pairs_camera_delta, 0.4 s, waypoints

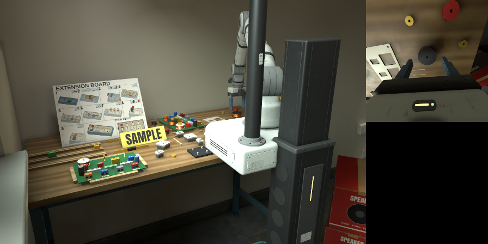R 319 -86 1802, 2 95 30, 90 -15 41, 76. Base. Camera 544, -2 -95 -31

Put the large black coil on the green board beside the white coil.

position x=+1 y=+39 z=+14 rotation rx=+0.1 ry=-0.1 rz=-0.3 | base forward=+0 left=+0 turn_left=+0.0
